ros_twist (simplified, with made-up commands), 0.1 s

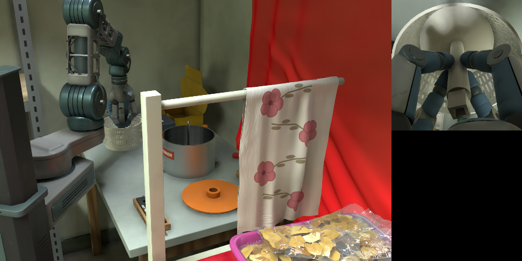R 501 -42 865, 0 0 -100, 0 100 0, 16, tips 0 -17 156, 19 0 157, 0 18 157, -16 0 156. Base. Camera -846 -667 1421, 90 22 -37, 24 -97 1

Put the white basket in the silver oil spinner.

twist: {linear: {x: 0.000, y: 0.000, z: 0.213}, angular: {x: 0.00, y: 0.00, z: 0.00}}
gripper: {position: 0.002}
thumb: {thumb_x: 0.000, thumb_y: 0.020, thumb_z: -0.020}
index: {index_x: -0.030, index_y: 0.000, index_z: -0.030}
middle: {middle_x: 0.000, middle_y: -0.030, middle_z: -0.030}
ring: {ring_x: 0.030, ring_y: 0.000, ring_z: -0.030}
cmd_vel: {linear: {x: 0.000, y: 0.000}, angular: {z: 0.00}}
